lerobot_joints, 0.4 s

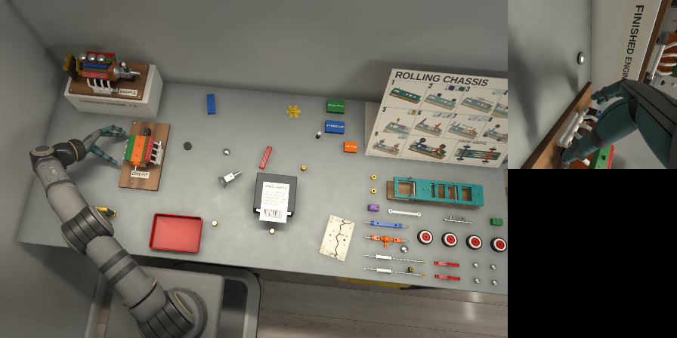R joints -48 67 2 54 -61 76 57, 521 281 47, 0 -72 -69, 100 1 -1, 81, tips 13 -9 104, 18 86 105, 4 88 105. Torso joints 520. Base. Camera 136 -186 1153, 31 3 -95, 11 -99 0
{"j1.pos": -47.7, "j2.pos": 66.6, "j3.pos": 2.2, "j4.pos": 53.5, "j5.pos": -61.0, "j6.pos": 76.1, "j7.pos": 56.9, "grip.pos": 100, "thumb_x.pos": 12.6, "thumb_y.pos": -9.0, "thumb_z.pos": 103.7, "index_x.pos": 18.0, "index_y.pos": 85.9, "index_z.pos": 105.3, "middle_x.pos": 3.5, "middle_y.pos": 88.4, "middle_z.pos": 105.2, "t1.pos": 520.3, "forward.pos": 0.0, "left.pos": 0.0, "turn_left.pos": 0.0}

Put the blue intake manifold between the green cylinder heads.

{"j1.pos": -47.7, "j2.pos": 66.3, "j3.pos": 2.4, "j4.pos": 53.1, "j5.pos": -60.8, "j6.pos": 76.4, "j7.pos": 56.4, "grip.pos": 99, "thumb_x.pos": 12.6, "thumb_y.pos": -9.3, "thumb_z.pos": 104.1, "index_x.pos": 18.3, "index_y.pos": 87.4, "index_z.pos": 104.7, "middle_x.pos": 3.6, "middle_y.pos": 88.2, "middle_z.pos": 105.2, "t1.pos": 520.3, "forward.pos": 0.0, "left.pos": 0.1, "turn_left.pos": 0.0}
